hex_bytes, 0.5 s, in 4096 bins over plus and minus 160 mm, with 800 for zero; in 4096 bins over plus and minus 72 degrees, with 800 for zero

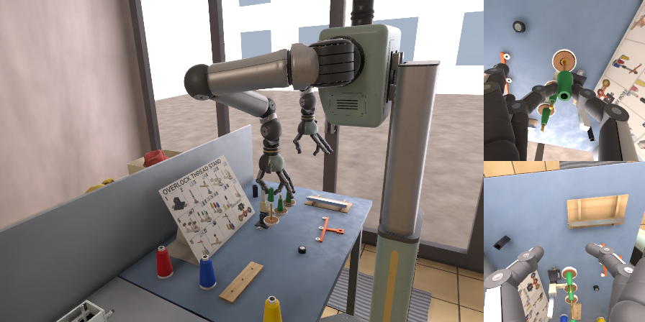R 283 454 1401, 0 100 0, 85 0 -53, 56, tips 0 -38 145, 23 102 129, 0 36 146, -23 103 129. L 86 495 1073, -2 100 1, -96 -2 27, 13, tips 0 16 144, 23 -78 145, 0 -14 146, -23 -78 145. Base. Camera 701, -2 33 94, 100 5 0

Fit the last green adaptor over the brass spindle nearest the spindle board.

8008008008008008008D080080080080080080080080080080080080080180288A81C80B800FF6800800800800800800800800800800800800800800800
